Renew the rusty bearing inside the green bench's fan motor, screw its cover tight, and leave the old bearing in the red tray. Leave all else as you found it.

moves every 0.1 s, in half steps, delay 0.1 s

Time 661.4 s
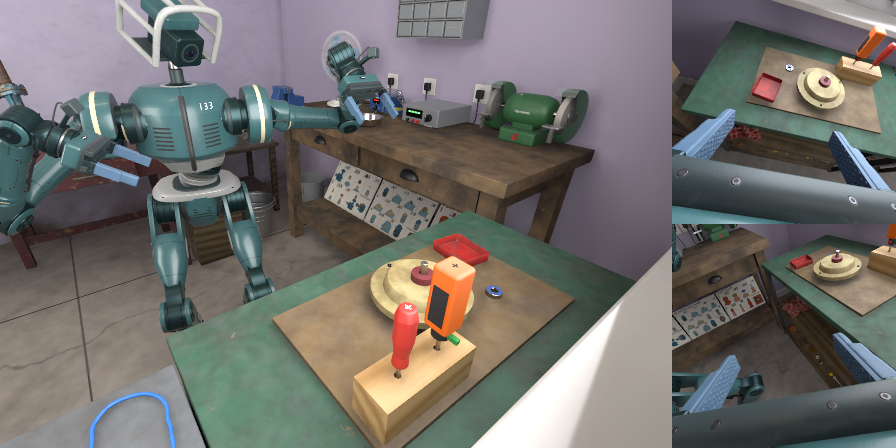C528 R398560432586548519521500402110e306590442 L530543486545564438419500441110e514561573

hold
R500496500 L500494500
R500482500e500482500 L500482500e500482500
R500464500e500464500 L500464500e500466500
R500450500e500452498 L500452500e500452500
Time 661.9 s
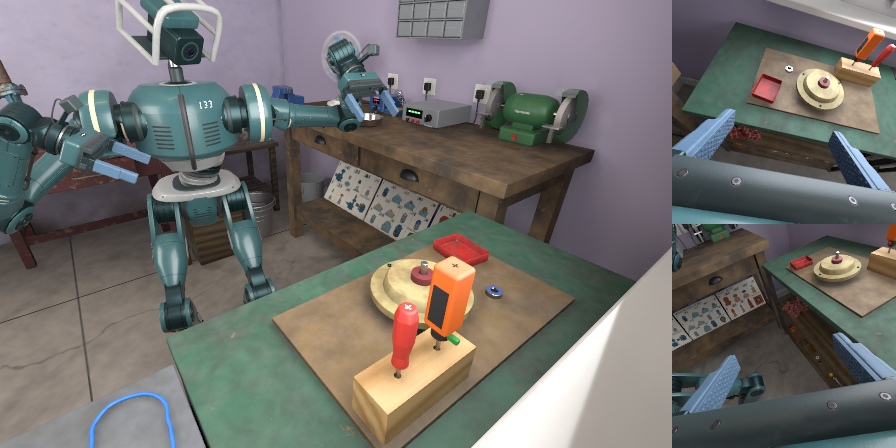C528 R398557432586548519521500402110e306588441 L530540486545564438419500441110e515560573

R500448500e502452496 L500448500e502448500
R500452500e502454498 L500452500e500452500
R500456500e500456500 L500454500e500456500
R500458500e500458502 L500458500e500460500
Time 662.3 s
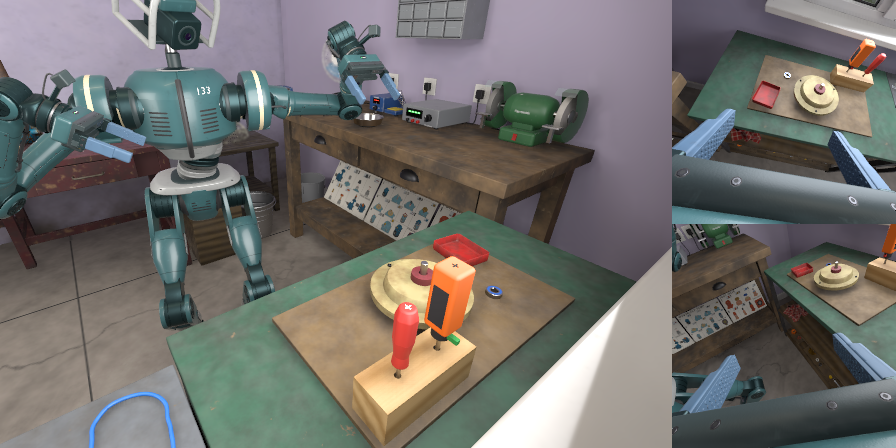C528 R398546432585548519521500402110e306578441 L530529486545564438419500441110e515549573

R500464500e498460504 L500464500e498464500
R500476500e496470506 L500476500e498474502
R500490500
hold
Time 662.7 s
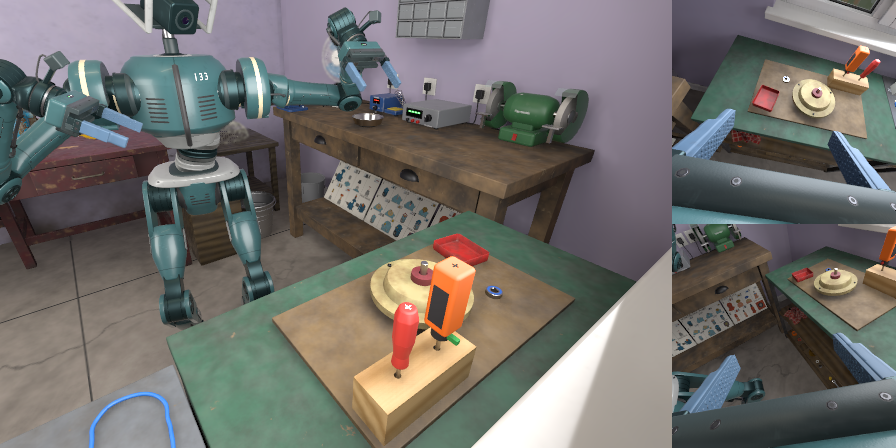C528 R398540432586548519521500402110e306570442 L530523486545564438419500441110e515542573

hold
hold
hold
R493500482504514506460 L483512487502506500462
R484502465509530512500 L463526472506512500500
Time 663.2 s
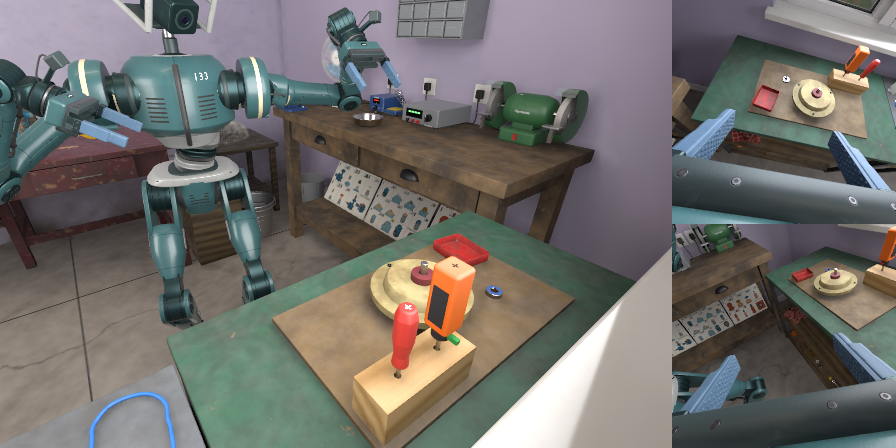C528 R398540432586548519521500402110e306570442 L530523486545564438419500441110e514541573

R476504453511542515500 L442542455510520502500
R473504449513546515500 L427552444512526501500
R473504445513548517500 L421558438512528501500
R471504443513548517500 L419560436512528503500
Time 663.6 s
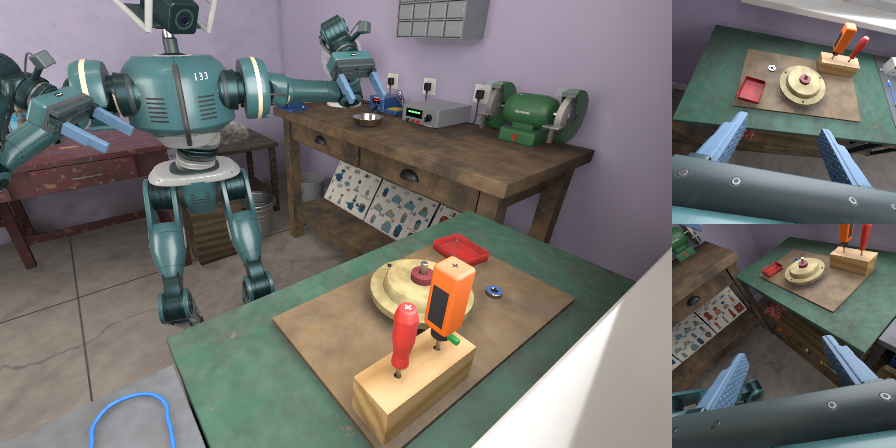C528 R394541423583556500494508400083e300565442 L519531478537568436412503452078e515537572

R471504445513548517500 L419560436512530503500
R469504447513548517500 L419558438512530503500
R469504447513548517500 L419558438512530501500e502416450
R469504447513548517500 L419560438512528501500
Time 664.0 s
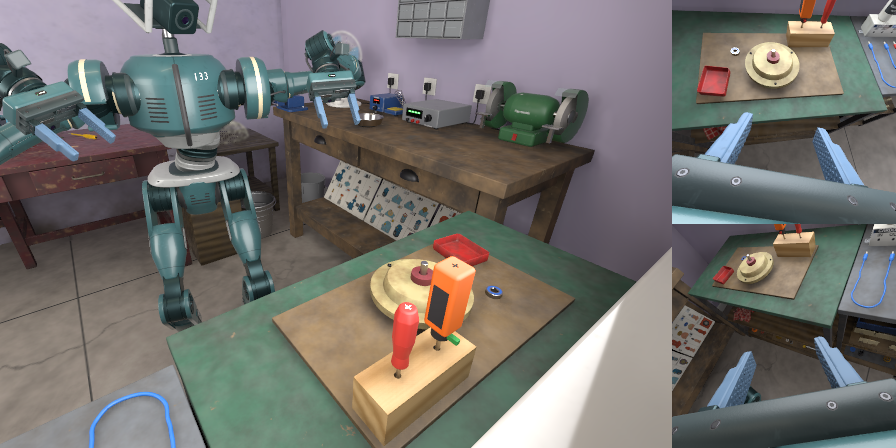C528 R388541412571567478459514410070e298558440 L503543465522575437404505472072e516522567

R469504447513546517500 L419560438512530501500
R467504450513546519500 L419558438512530503500
R467504450513548519500 L419558438512530503500
R468504452513548517500e511458483 L419558438512528501500
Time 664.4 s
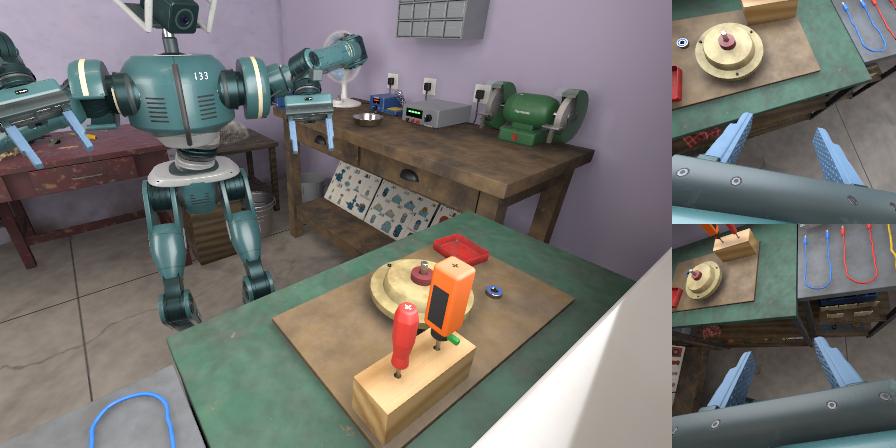C528 R381542401552578464430515431070e300551436 L486556452509581442400505492072e515505551

R466504452513548517500e507448486 L419558438512528501500
R464502452513548517500e505442488 L421556438512528503500
R466502454513548517500e511442487 L421556438512530503500
R468502456511546517500e517444487 L425556442510528502500
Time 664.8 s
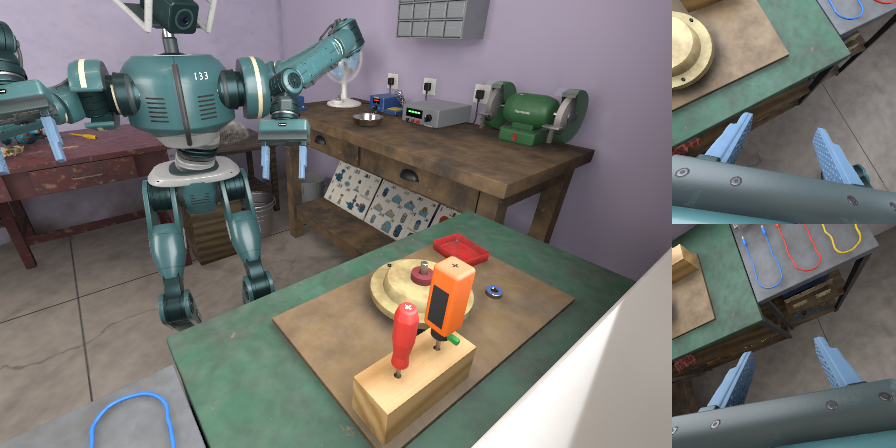C528 R374543391527587458409510461070e303541433 L469569439496586449401503513072e509497528

R470502461511542515500e517454489 L438544453508522502500
R474500469509534514500e518462491 L456530466506516502500e488506461
R487498483504520508500e512476495 L477514481e491514470
R496500494 L492506492500504500500
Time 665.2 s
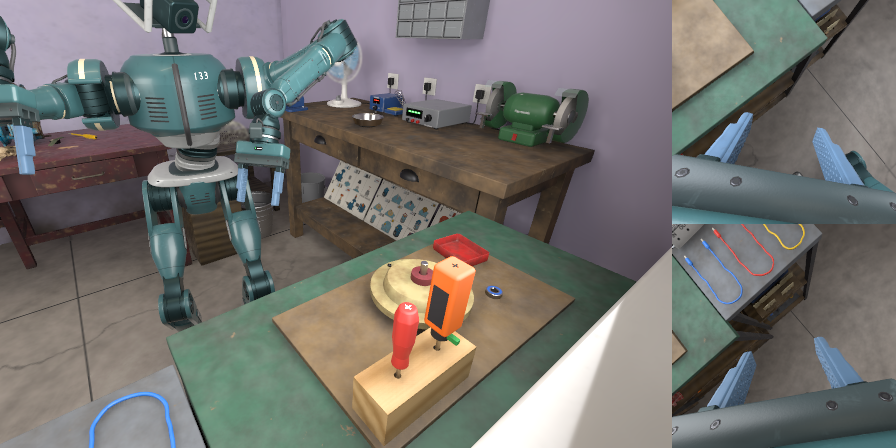C528 R368543382505592461400501491070e306531431 L456578430487589457404500529072e503499510

hold
hold
hold
B505503505
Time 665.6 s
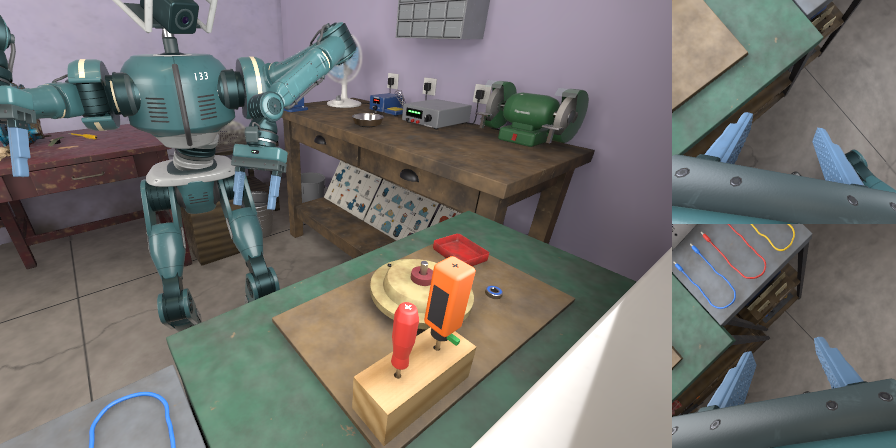C528 R367543382502592461400500494070e307530431 L455579429487589457405500531072e503500509

B513507513
B523513523
B532519532
B540524539
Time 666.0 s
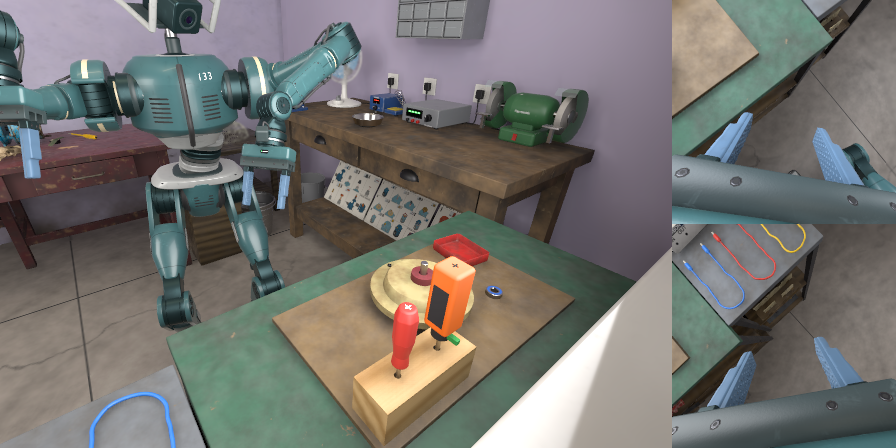C528 R376543378504592461400500490070e315530425 L463579428488589457404501527072e508500509

B547528546
B552532552
B555535557
B558536559
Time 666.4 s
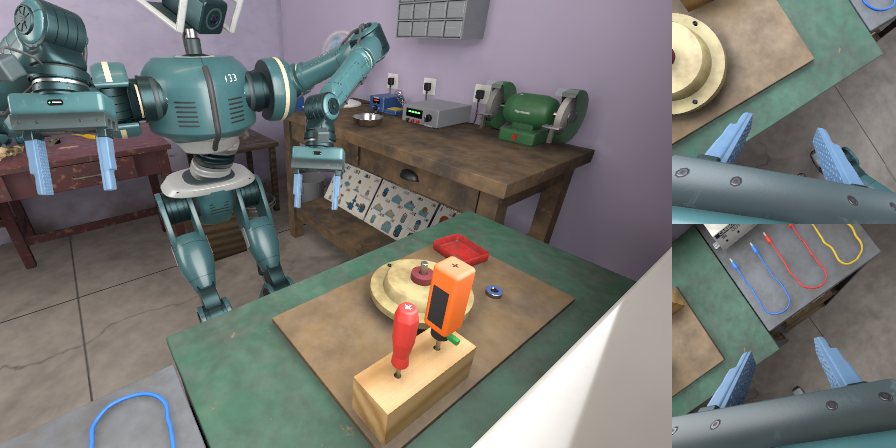C528 R415543365509592462403500477070e348530404 L494579426494589455401500514072e528500513

B559536560
B558536559
B556535557
B552533553
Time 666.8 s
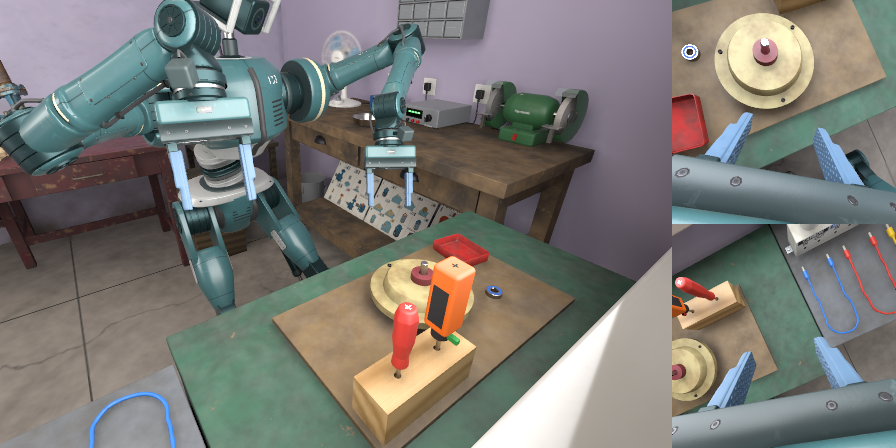C528 R468544356515592464408500461070e395530383 L536579430502589455400500497072e554500522

B547529548
B541525541
B534520534
B525515526
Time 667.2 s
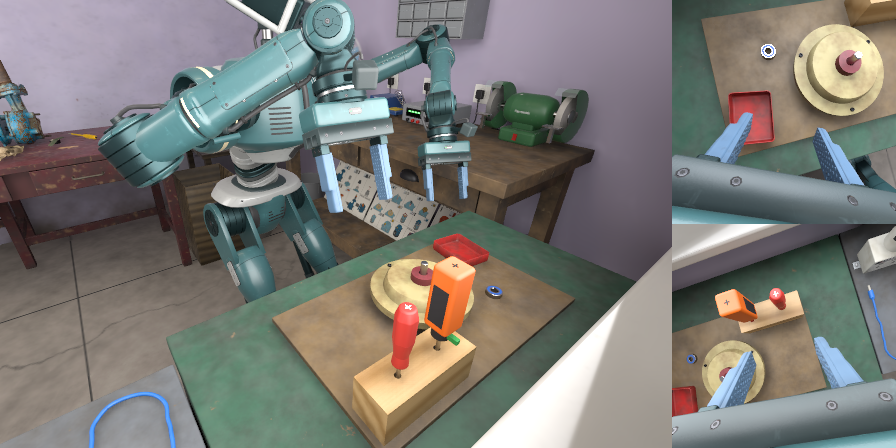C528 R513543357520592466415500448070e437530372 L569579439508589456401500483072e574500533

B515509516
B507503506
hold
hold
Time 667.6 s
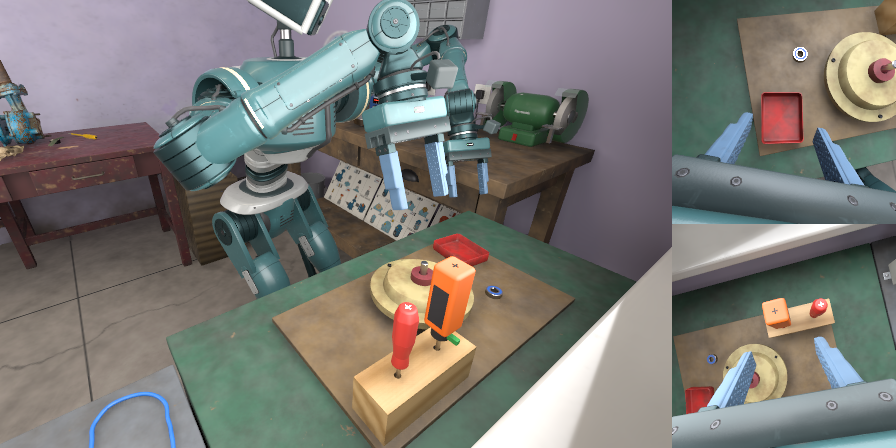C528 R529543359522592467417500444070e452530370 L581579444510589456403500478072e581500537

hold
hold
L500500500
hold
